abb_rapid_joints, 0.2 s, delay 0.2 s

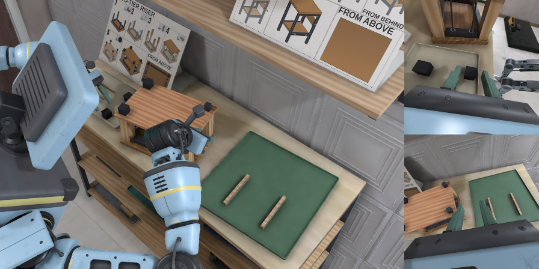R joints 127 46 -64 115 68 -81 -133, 584 -161 288, 72 27 -64, 35 -94 -1, 36. L joints 86 87 -64 107 -44 57 -75, 457 349 58, 20 -76 -62, -97 -25 0, 47. Torso joints 320. Base. Camera 157 -818 1158, 36 56 -74, 85 -53 1
T_ROB_R: MoveAbsJ [127.2,45.9,-64.0,114.8,68.2,-81.2,-132.7], vmax, fine, tool0;
T_ROB_R: g_MoveTo 35.8;
T_ROB_L: MoveAbsJ [86.4,87.1,-63.7,107.3,-44.5,57.5,-75.1], vmax, fine, tool0;
T_ROB_L: g_MoveTo 47.1;
Set_torso [319.9];
Set_base [0.0,0.0,0.0];

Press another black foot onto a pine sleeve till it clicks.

T_ROB_R: MoveAbsJ [127.3,45.9,-64.0,114.8,68.3,-81.2,-132.7], vmax, fine, tool0;
T_ROB_L: MoveAbsJ [84.2,84.5,-64.9,107.5,-46.5,53.7,-75.4], vmax, fine, tool0;
Set_base [0.1,0.1,0.0];
